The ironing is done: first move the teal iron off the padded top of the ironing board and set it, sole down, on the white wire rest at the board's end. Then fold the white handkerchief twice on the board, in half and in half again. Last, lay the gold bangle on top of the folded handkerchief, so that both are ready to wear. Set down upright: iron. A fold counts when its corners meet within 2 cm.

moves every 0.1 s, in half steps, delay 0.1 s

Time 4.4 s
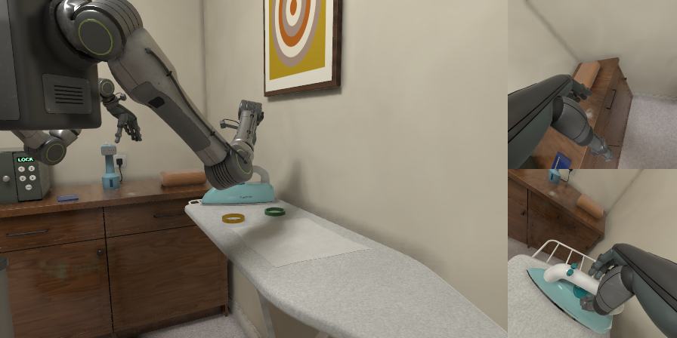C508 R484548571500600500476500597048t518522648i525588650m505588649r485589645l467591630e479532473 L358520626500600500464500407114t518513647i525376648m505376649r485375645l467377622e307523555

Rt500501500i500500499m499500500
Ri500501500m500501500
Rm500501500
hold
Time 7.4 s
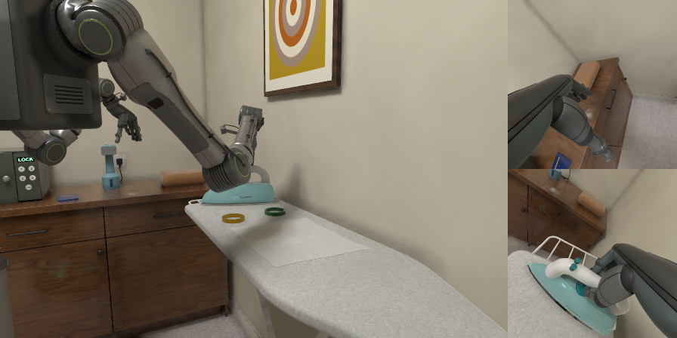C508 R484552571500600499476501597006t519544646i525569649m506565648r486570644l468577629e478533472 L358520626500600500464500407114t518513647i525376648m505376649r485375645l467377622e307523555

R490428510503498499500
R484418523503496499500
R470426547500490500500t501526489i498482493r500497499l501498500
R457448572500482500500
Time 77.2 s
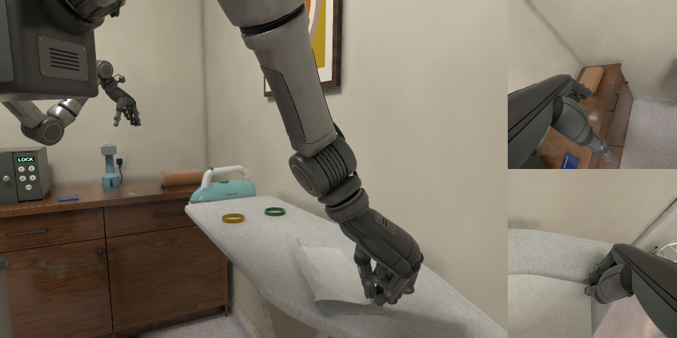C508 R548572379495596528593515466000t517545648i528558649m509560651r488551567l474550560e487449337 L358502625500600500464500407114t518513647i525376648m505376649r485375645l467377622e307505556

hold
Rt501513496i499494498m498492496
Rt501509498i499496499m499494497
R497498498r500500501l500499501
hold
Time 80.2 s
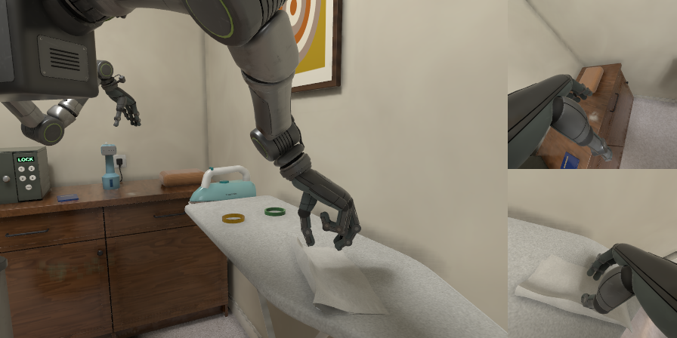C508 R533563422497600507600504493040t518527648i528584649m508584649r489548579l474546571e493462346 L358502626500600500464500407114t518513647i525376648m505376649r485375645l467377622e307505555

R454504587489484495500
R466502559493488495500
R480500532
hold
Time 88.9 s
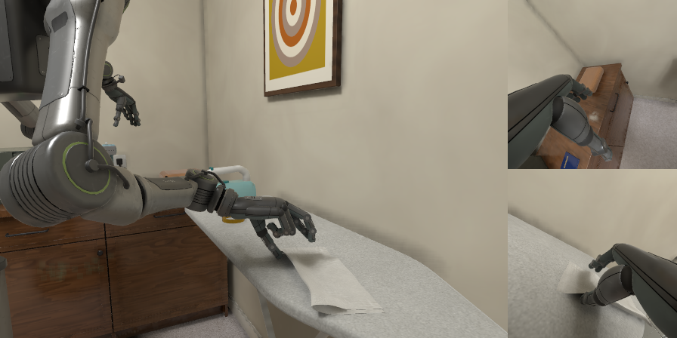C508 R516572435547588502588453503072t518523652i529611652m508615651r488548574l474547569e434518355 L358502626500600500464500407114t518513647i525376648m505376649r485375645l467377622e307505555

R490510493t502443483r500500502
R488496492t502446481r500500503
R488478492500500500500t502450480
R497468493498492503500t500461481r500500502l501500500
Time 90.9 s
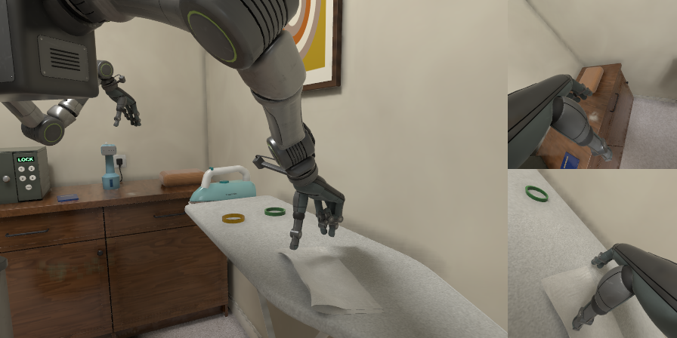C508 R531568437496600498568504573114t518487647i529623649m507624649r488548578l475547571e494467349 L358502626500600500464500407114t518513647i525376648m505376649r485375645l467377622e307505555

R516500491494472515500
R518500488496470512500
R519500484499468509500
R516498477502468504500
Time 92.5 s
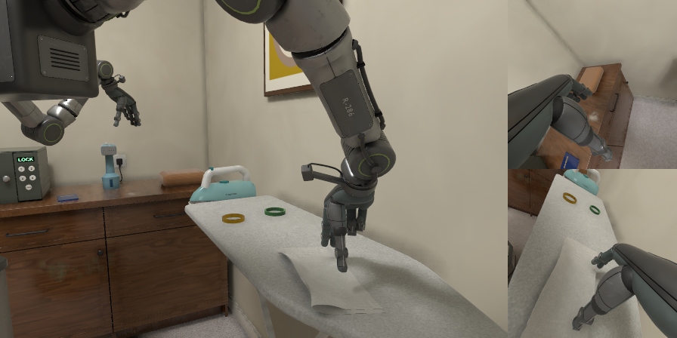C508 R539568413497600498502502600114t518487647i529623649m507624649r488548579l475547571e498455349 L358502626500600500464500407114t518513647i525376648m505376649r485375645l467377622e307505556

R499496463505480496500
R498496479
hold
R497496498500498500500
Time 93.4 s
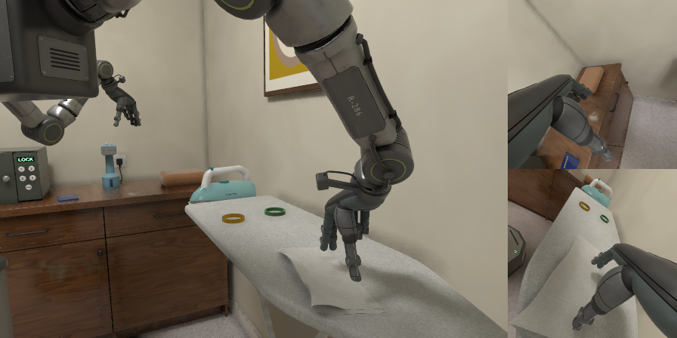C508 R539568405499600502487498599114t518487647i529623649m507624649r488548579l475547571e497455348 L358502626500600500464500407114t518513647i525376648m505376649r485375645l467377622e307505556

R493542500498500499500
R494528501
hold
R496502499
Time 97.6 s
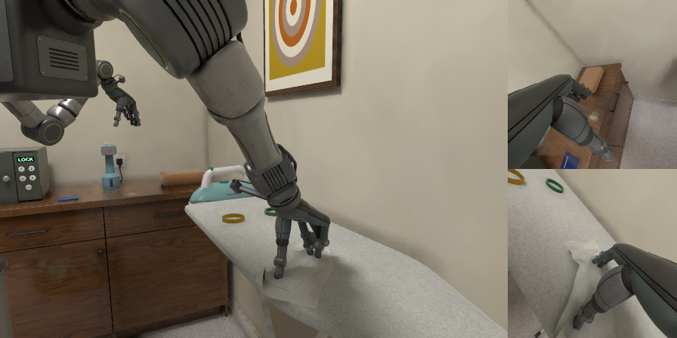C508 R520577424501600501567498574114t519488647i528627647m507626649r488548579l475547571e479472339 L358502626500600500464500407114t518513647i525376648m505376649r485375645l467377622e307505555

R471502528500536500500t503500500i501500500m501499500
R467502530500540500500m501498500
R463502533500542500500i501499500
R467502530502540501500t503500500i500499500
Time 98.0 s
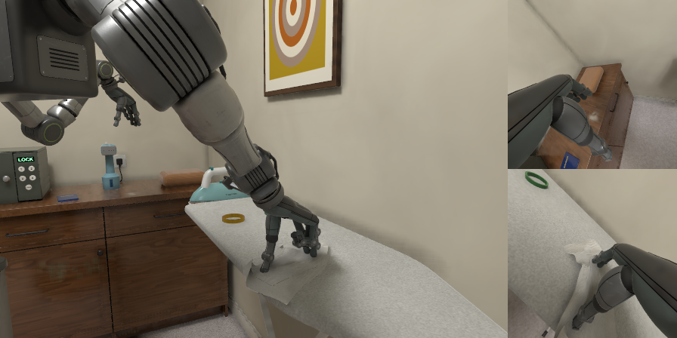C508 R515577428502600501581498559114t519487647i528627647m508626649r488548579l475547571e473480339 L358502626500600500464500407114t518513647i525376648m505376649r485375645l467377622e307505556

R473502525502532501500i500498501m500498501
R481502516500522500500t503500500
Ri500498501
Rt502501500m500497501
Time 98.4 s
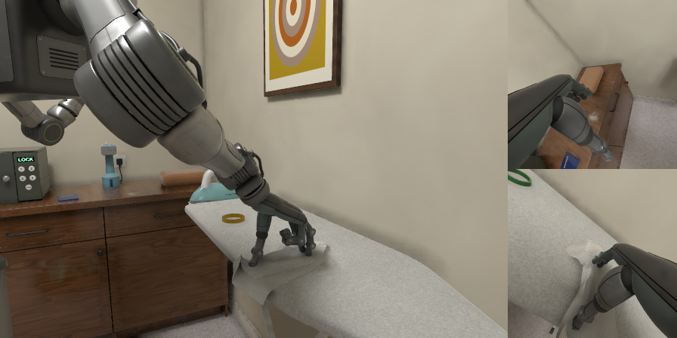C508 R512577432502600501590498544114t519487647i528625648m508626649r488548579l475547571e467490342 L358502626500600500464500407114t518513647i525376648m505376649r485375645l467377622e307505556

hold
Rt502501499
Rt502499499
R496502499t502497498m500496500
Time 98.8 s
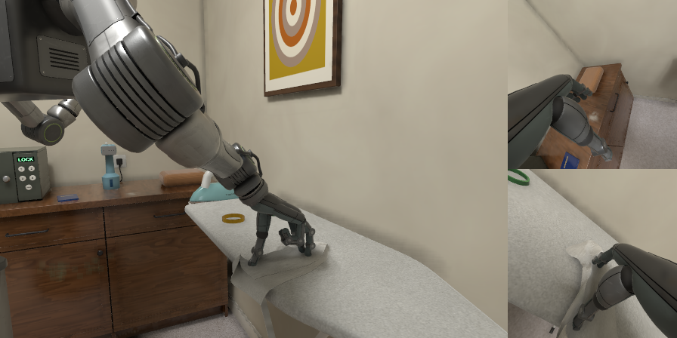C508 R511577432502600500590498543114t519487646i528624648m508626649r488548579l475547571e466492342 L358502626500600500464500407114t518513647i525376648m505376649r485375645l467377622e307505555

R497502498502500501500t502496498
R499500494
R501500491500498500500t500497499
R502500487500496500500t499499501
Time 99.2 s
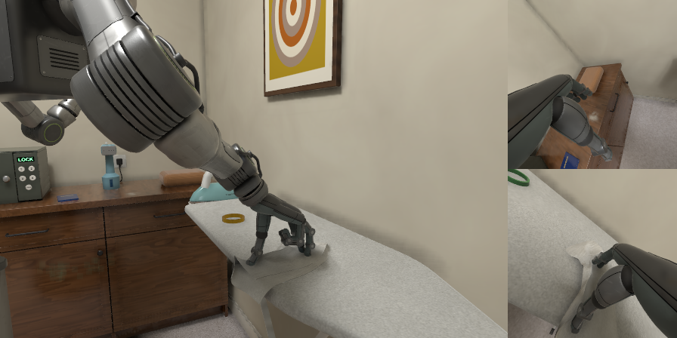C508 R512577432502600501590497544114t521484644i528624649m508624649r488548579l475547571e466492342 L358502626500600500464500407114t518513647i525376648m505376649r485375645l467377622e307505555

R504500483500494500500t497502503
R507500483m499498501
R506500485499496502500t498504502
R507500486499496502500m499499501
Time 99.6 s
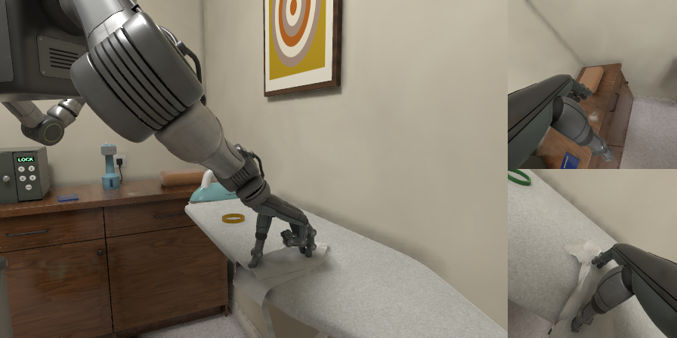C508 R512577430502600501589497546114t520484646i528624649m508623649r488548579l475547571e467489340 L358502626500600500464500407114t518513647i525376648m505376649r485375645l467377622e307505555

R507500486500494500500t498504501m499500500
R509502484t498503501
R506502485500496500500m498501500
R505500486t497503501
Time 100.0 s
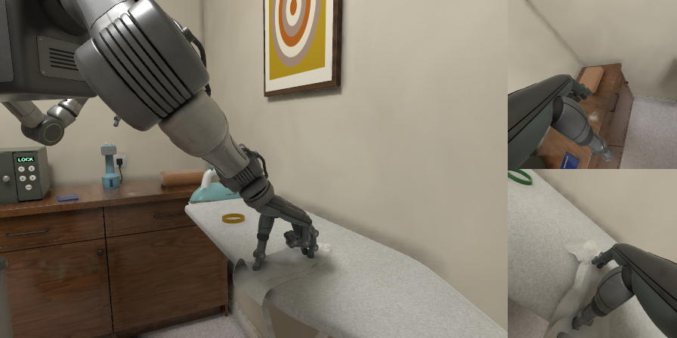C508 R514577428502600501587497549114t519487647i528624649m508623649r488548579l475547571e469486339 L358502626500600500464500407114t518513647i525376648m505376649r485375645l467377622e307505555

Rm499501500
R502502494t497502500m499501500
hold
Rt498501500m500501500
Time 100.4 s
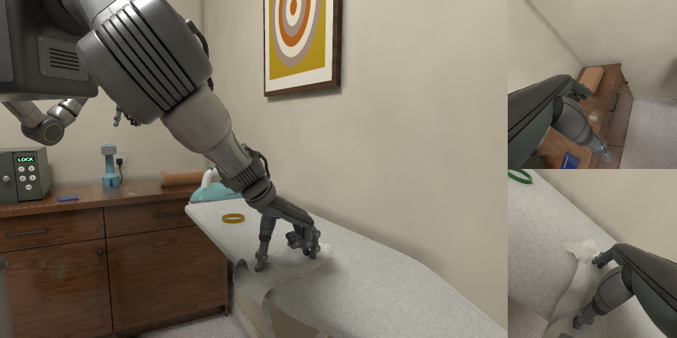C508 R514577427502600501587498549114t518488647i528624649m507624649r488548579l475547571e469484339 L358502626500600500464500407114t518513647i525376648m505376649r485375645l467377622e307505555

hold
hold
R498480499t499501500
R498458496
R491436489500498500500t500499500
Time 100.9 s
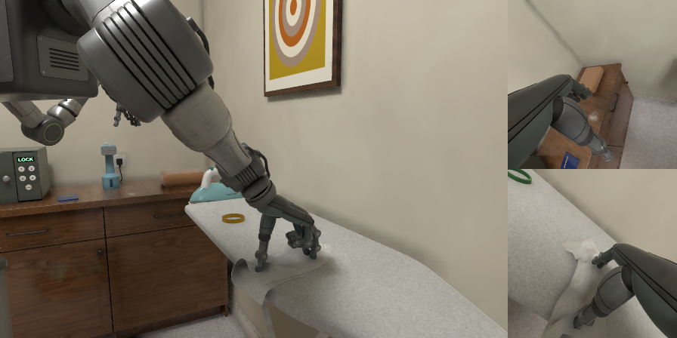C508 R514576427502600501587498549114t517489647i528624649m507625649r488548579l475547571e470483339 L358502626500600500464500407114t518513647i525376648m505376649r485375645l467377622e307505555

R477428477t501498500
R456444458
R438466438499500502500
R429486424
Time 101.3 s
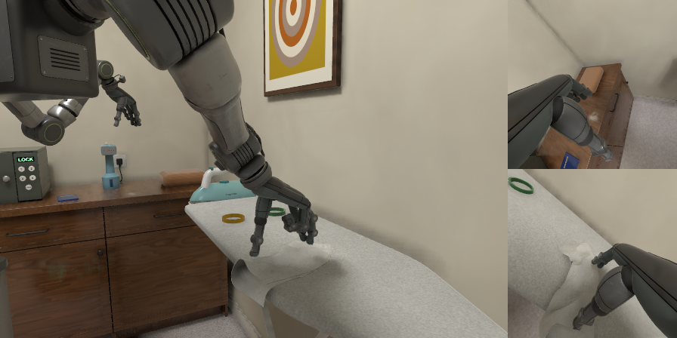C508 R511566422502600501587498550114t517487647i528624649m507625649r488548579l475547571e475470335 L358502626500600500464500407114t518513647i525376648m505376649r485375645l467377622e307505556

R426498420498500503500
R436502431
R448502445
R468500466
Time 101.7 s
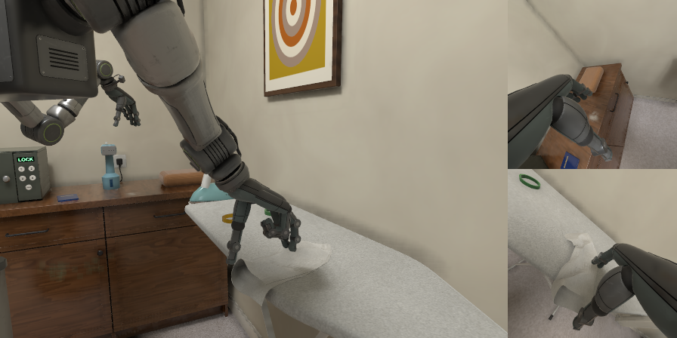C508 R499565410501600500587500550114t517487647i528624649m507625649r488548579l475547571e465463327 L358502625500600500464500407114t518513647i525376648m505376649r485375645l467377622e307505556

hold
R493498495502498501500
R497498498
hold
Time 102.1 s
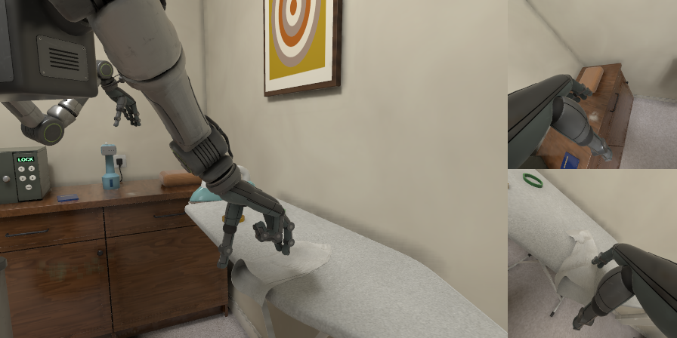C508 R497565407500600500586500550114t517487647i528624649m507625649r488548579l475547571e461461325 L358502626500600500464500407114t518513647i525376648m505376649r485375645l467377622e307505556

R497498498500500500500
R496506499500504500500
R493518503500508500500
R494532505500512500500
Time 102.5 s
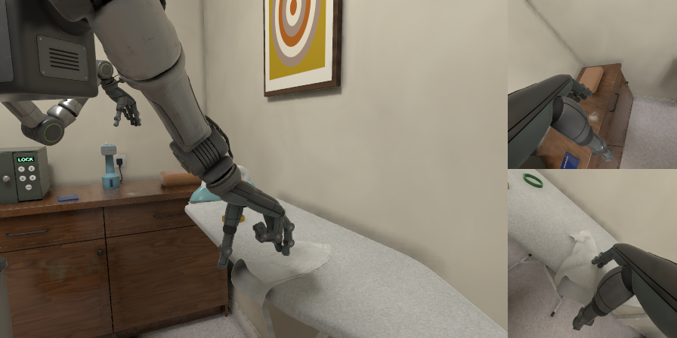C508 R497566407500600500587500550114t517487647i528624649m507625649r488548579l475547571e461461325 L358502626500600500464500407114t518513647i525376648m505376649r485375645l467377622e307505555

R494542505500516500500
R494544505498516499500
R492538504498514499500
R492526504500510500500
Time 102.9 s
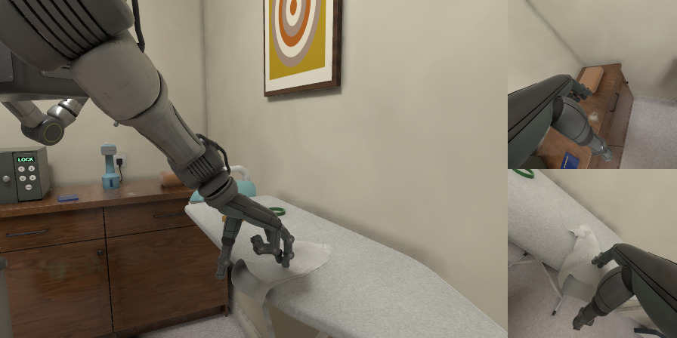C508 R496573408500600500591500542114t517487647i528624649m507625649r488548579l475547571e454472326 L358502626500600500464500407114t518513647i525376648m505376649r485375645l467377622e307505556

R493514503500506500500
hold
R498500499
hold
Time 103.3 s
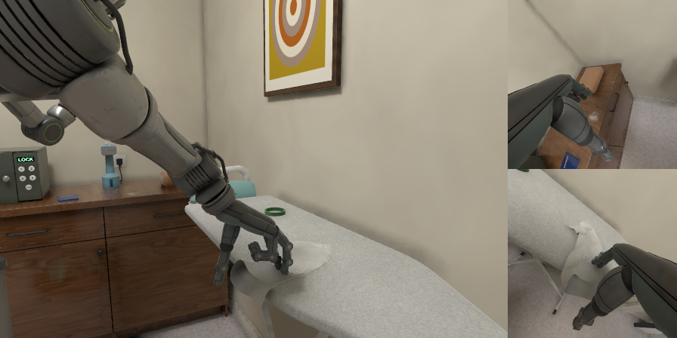C508 R495575409500600500592500539114t517487647i528624649m507625649r488548579l475547571e449478327 L358502626500600500464500407114t518513647i525376648m505376649r485375645l467377622e307505556

hold
hold
hold
R497500501
hold
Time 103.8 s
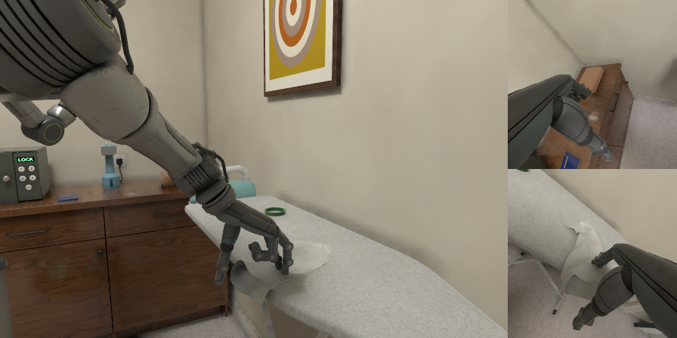C508 R495575409500600500592500539114t517487647i528624649m507625649r488548579l475547571e449478327 L358502626500600500464500407114t518513647i525376648m505376649r485375645l467377622e307505555

R498502499
hold
R498502499
R497502498
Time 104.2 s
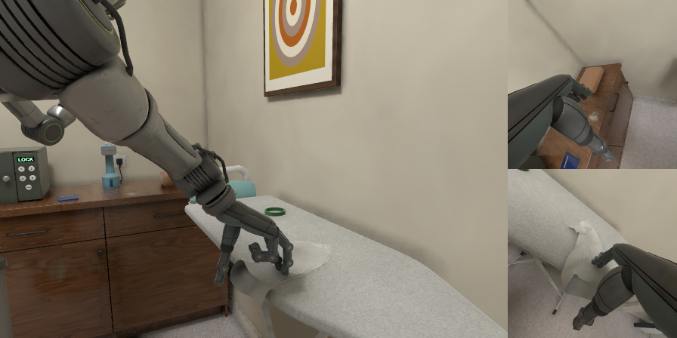C508 R495576409500600500592500539114t517487647i528624649m507625649r488548579l475547571e449478327 L358502626500600500464500407114t518513647i525376648m505376649r485375645l467377622e307505555

R495502494
R492500490500498500500
R493500485500496500500
R491502484500496500500
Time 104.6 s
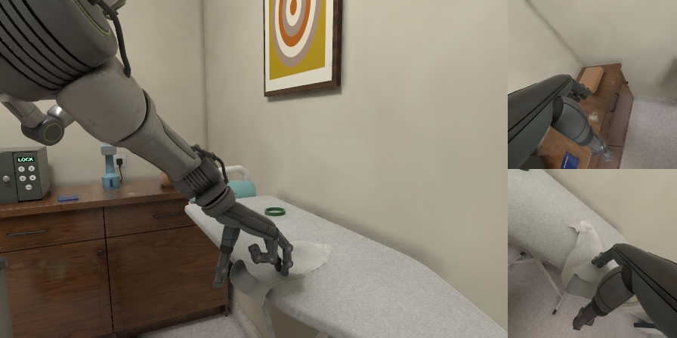C508 R495576408500600500592500539114t517487647i528624649m507626649r488548579l475547571e448478327 L358502626500600500464500407114t518513647i525376648m505376649r485375645l467377622e307505555

R493502483500496500500m501499500
R491502482500496500500
R491502482500496500500m500497500
R491500484500496500500
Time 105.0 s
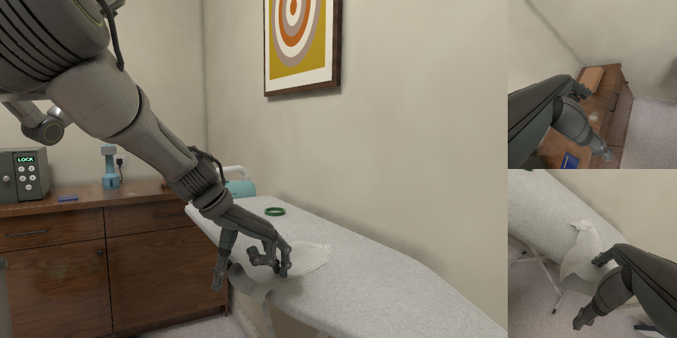C508 R494577406500600500591500542114t517487647i528624649m508627649r488548579l475547571e447476326 L358502626500600500464500407114t518513647i525376648m505376649r485375645l467377622e307505555

R491500484499496502500m499496501
R491500484499496502500
R493500483499496502500m499496501
R493502483499496502500
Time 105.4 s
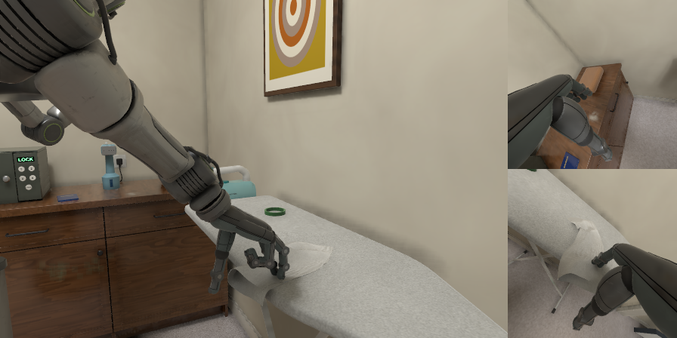C508 R493577404501600500590500544114t517487647i528624649m508626649r488548579l475547571e446474324 L358502626500600500464500407114t518513647i525376648m505376649r485375645l467377622e307505555

Rm499495501
hold
hold
Rm499494501
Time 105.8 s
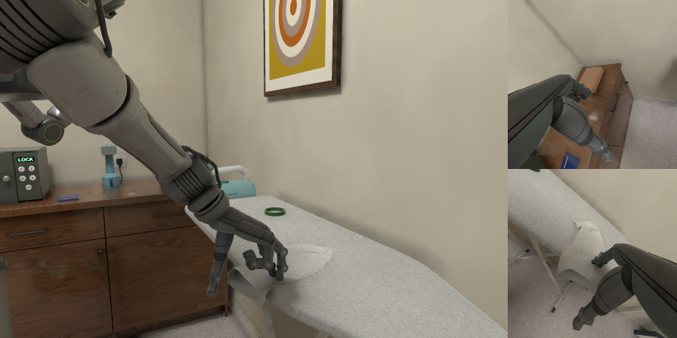C508 R492577402501600500589499546114t517487647i528624649m508626649r488548579l475547571e446473324 L358502626500600500464500407114t518513647i525376648m505376649r485375645l467377622e307505555

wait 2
Rm499494502
hold
R497500493501500503500m499493502
R496502488501498503500
R498502482501496503500m499493501
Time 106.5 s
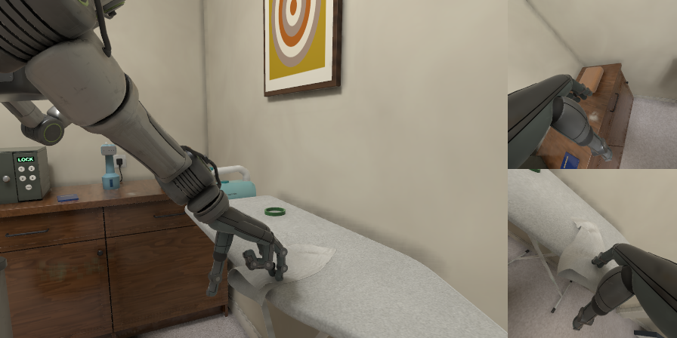C508 R492576402501600500589499546114t517487647i528624649m508625649r488548579l475547571e446473323 L358502626500600500464500407114t518513647i525376648m505376649r485375645l467377622e307505555

R498502479499494502500
R499502477499494502500
R500502478499494502500
R500502478499494502500
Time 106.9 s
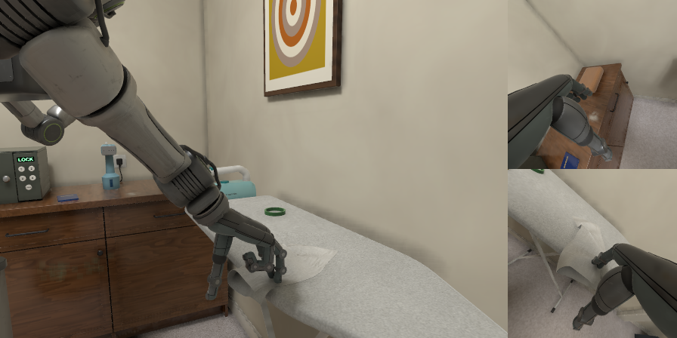C508 R492576399501600500587499550114t517487647i528624649m507623649r488548579l475547571e446470322 L358502626500600500464500407114t518513647i525376648m505376649r485375645l467377622e307505555

R500500478499492502500m499496501
R499500477m499497501
R499502477499494502500
R498502482499494502500m499498500
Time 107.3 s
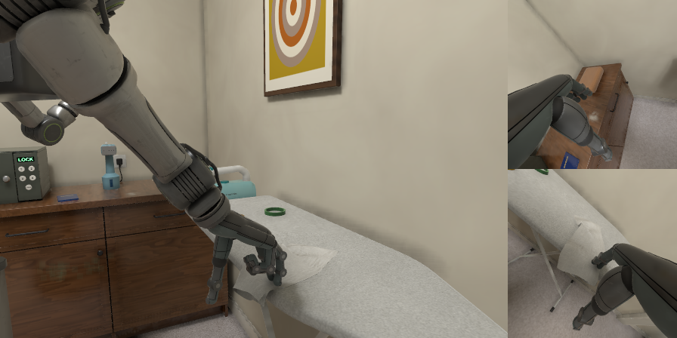C508 R492576396501600500585499553114t517487647i528624649m507623650r488548579l475547571e447467322 L358502626500600500464500407114t518513647i525376648m505376649r485375645l467377622e307505555

Rm499498500
Rm499498500
Rm499498500
Rm499498500
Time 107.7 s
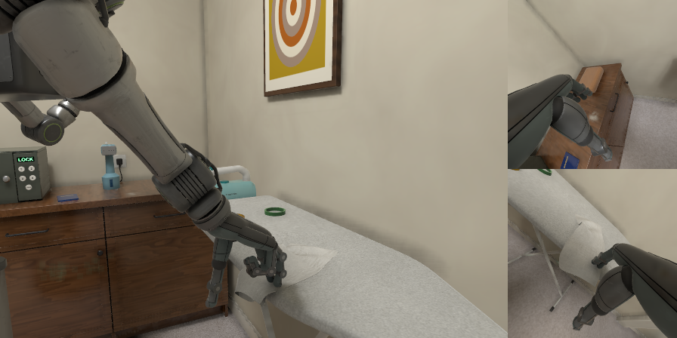C508 R492577395501600500583499556114t517487647i528624649m507624649r488548579l475547571e447465321 L358502626500600500464500407114t518513647i525376648m505376649r485375645l467377622e307505556

Rm499499501
hold
R497496501500502500500t500502501i500498501m500496501
R498482510501506498500t500505501i500495501m500493500
R494464523505510493500t500508501i500492500m500491499
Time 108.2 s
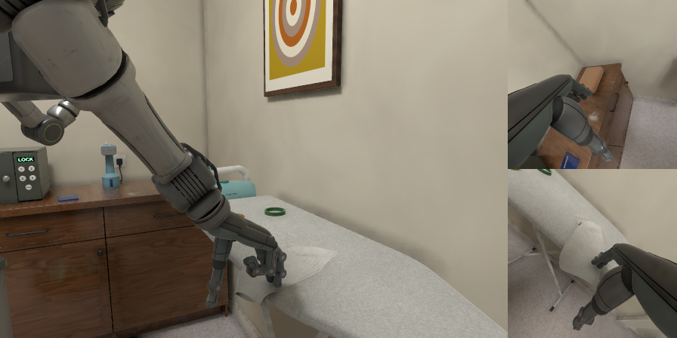C508 R492576394501600500583499555114t517488647i528622649m507622650r488548579l475547571e447465321 L358502626500600500464500407114t518513647i525376648m505376649r485375645l467377622e307505555

R488458531510514485500t500510501i500491500m500490500
R484462533514516476500t500510500i500491499m500490500
R481476528518516466500i500490500m500489500
R481488521520514460500i500490500m500489500
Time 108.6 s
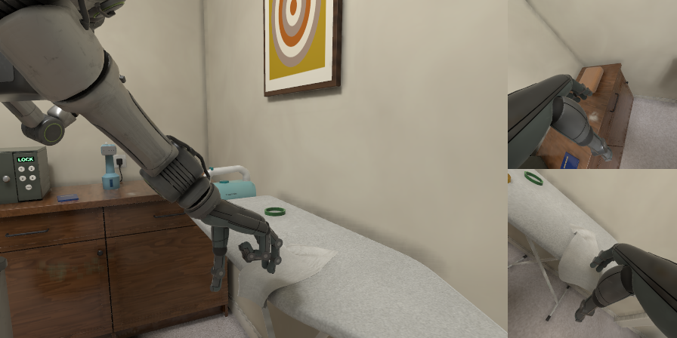C508 R491571399510599505587489548091t518501650i528610649m507609649r488548579l475547571e442466320 L359502626500600500464500407114t518513647i525376648m505376649r485375645l467377622e307505556

R481498514521514459500t500501498i500489500m500489500
R483504510520512460500t500505500i500489500m500495500
R483508507519512462500t500508500i500495500m500495500
R485508504518510464500t500511500i500496500m500497500
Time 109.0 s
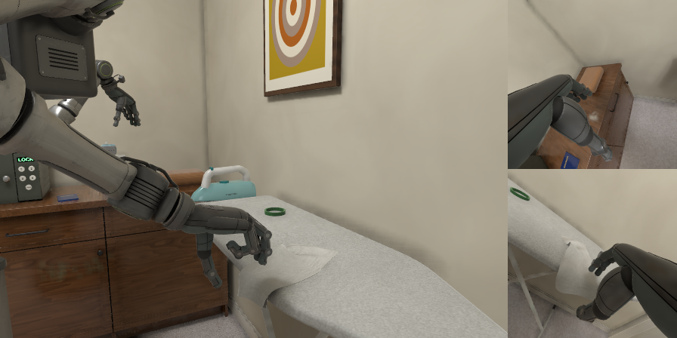C508 R490570402533593514585464539075t518505648i528597649m507598649r488548579l475547571e420477322 L358502626500600500464500407114t518513647i525376648m505376649r485375645l467377622e307505556

R487510501518510464500t500511500
R492514494515508464500t500503500i500497500m500497500r500500499l500500499
R494518488513508463500i500499500m501500500r499500500l500499500
R495522482515508461500t500502500i500501500m501500500r500500501l500499500
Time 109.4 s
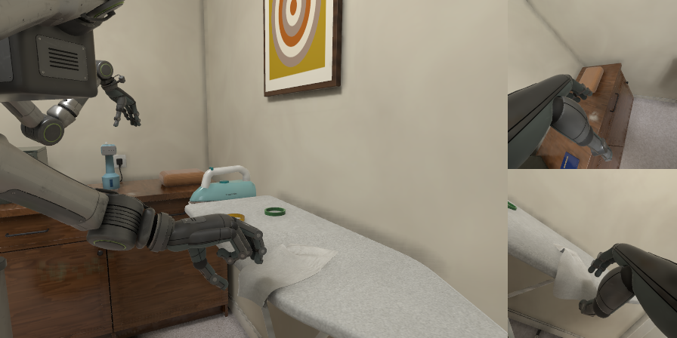C508 R489571402552583520578444530062t518514648i528594649m507594649r488548578l475547571e405487329 L358502626500600500464500407114t518513647i525376648m505376649r485375645l467377622e307505556

R497524476517508458500t500504500i500499500m500499500r500500501l501500500
R501534474516508455500t500501500i500501500m499500500
R504544476516506455500t500501500
R506552485515506461500m500501500
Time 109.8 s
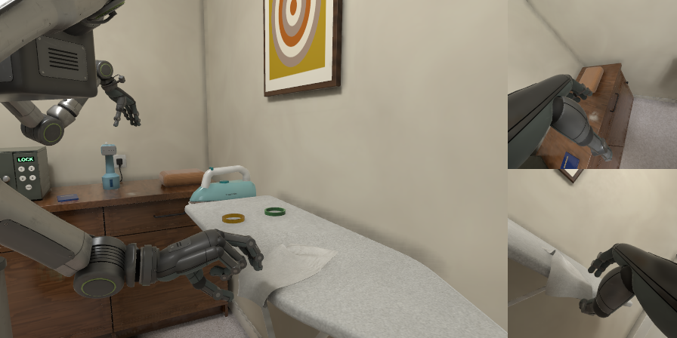C508 R490575399571566523563425520060t518516648i528594649m507594649r488548579l475546571e399496336 L358502626500600500464500407114t518513647i525376648m505376649r485375645l467377622e307505556

R508552491512504469500
R507540497506502480500
R506524499502502490500
hold
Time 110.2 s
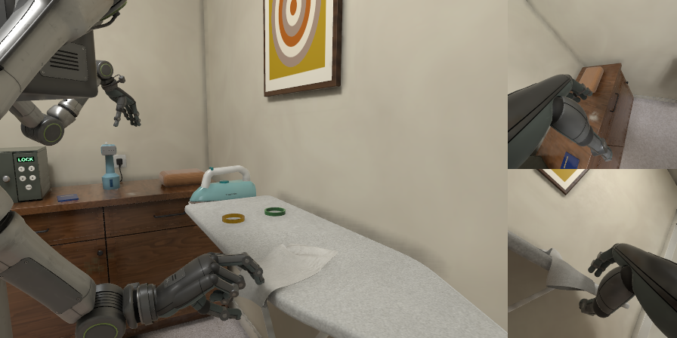C508 R492582398582552526550414514061t518516648i528595649m507595649r488548579l475546571e402508345 L358502626500600500464500407114t518513647i525376648m505376649r485375645l467377622e307505556

hold
hold
hold
hold
hold
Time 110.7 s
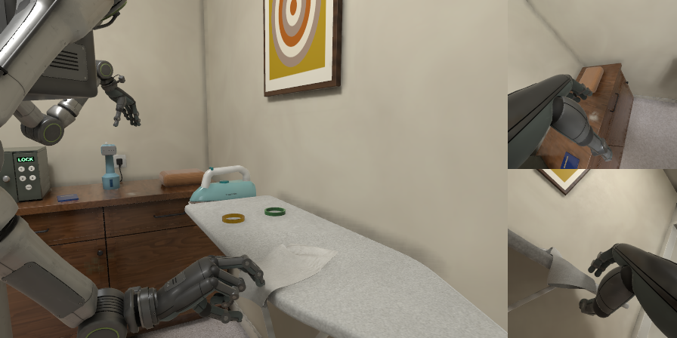C508 R492583397582551525549414514061t518516648i528595649m507595649r488548579l475546571e403510347 L358502626500600500464500407114t518513647i525376648m505376649r485375645l467377622e307505555

R501500498
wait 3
R514500505
R531500512
R546502517
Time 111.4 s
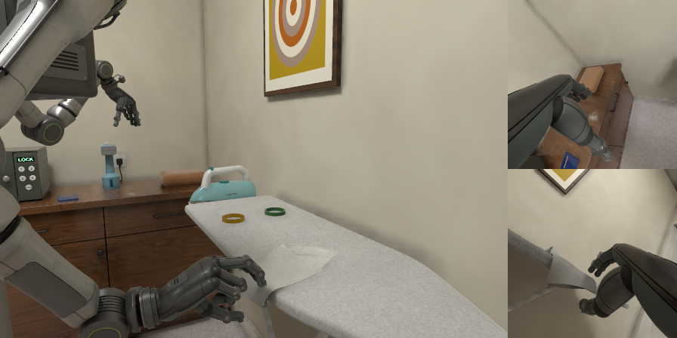C508 R493583398582551525549414514061t518516648i528595649m507595649r488548579l475546571e404510347 L358502626500600500464500407114t518513647i525376648m505376649r485375645l467377622e307505556

R552502519
R551502518
R542500517
R526500511
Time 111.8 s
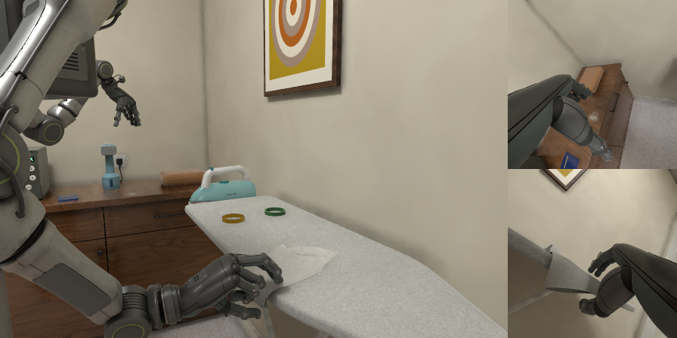C508 R502584401582551526549414514061t518516648i528595649m507595649r488548579l475546571e410512348 L358502626500600500464500407114t518513647i525376648m505376649r485375645l467377622e307505556

hold
hold
hold
R497496498t500502500i500498500m500498500
R493494495t500505500i500495500m500495500
